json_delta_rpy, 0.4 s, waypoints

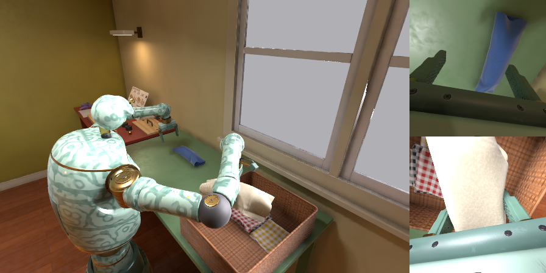R 448 -379 232, 0 -17 -99, -84 -53 10, 72. L 552 369 166, 14 0 -99, 99 1 14, 103. Base. Camera -69 -872 819, 54 73 -43, 80 -60 0

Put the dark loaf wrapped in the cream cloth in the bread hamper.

{"right": {"position": {"x": -14.9, "y": -12.9, "z": -9.5}, "rotation": {"roll": -0.5, "pitch": 0.0, "yaw": -17.0}, "grip": 0.63}, "left": {"position": {"x": 0.1, "y": 0.4, "z": -0.9}}}
